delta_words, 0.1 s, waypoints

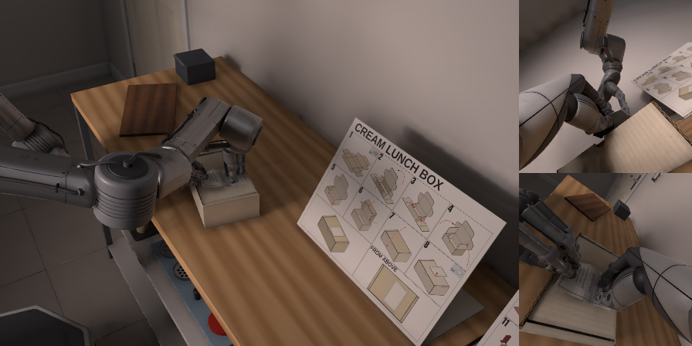R -64 829 1086, 1 100 0, -15 0 99, 9, tips 16 38 134, 25 63 135, 6 63 135, -11 64 131. L -142 818 1065, 87 34 35, -34 94 -5, 0, tips 17 -43 134, 25 -56 136, 7 -56 136, -11 -50 130. Base. Camera 920, 0 60 80, 100 0 0

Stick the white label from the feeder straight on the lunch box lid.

R down 8 tipaway 0t500500500i501502501m500500501 L right 2 up 2 tipaway 0t500501500i501500500m500499500r500500500 B500499500
